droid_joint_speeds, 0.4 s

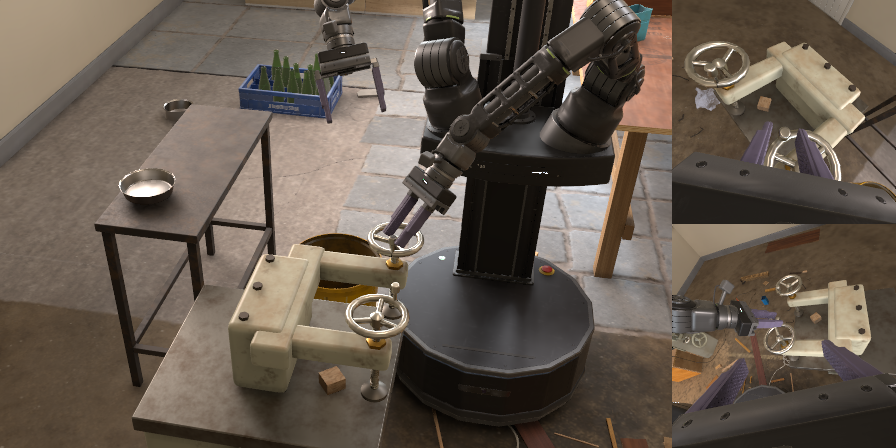R joints 19 -41 -31 136 12 57 106, 289 -364 972, 61 34 -72, 32 -93 -17, 110. L joints -28 52 16 106 75 -17 82, 482 -240 788, 41 -50 -76, -77 -64 0, 36. Torso joints 456. Camera 1835 -93 1746, -81 -16 -56, -20 98 0

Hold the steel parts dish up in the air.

[0.07, 0.07, -0.31, -0.03, 0.07, -0.26, -0.06, 0.09, 0.47, -0.17, 0.20, 0.06, -0.35, 0.41, 0.01, 0.48, -0.002]
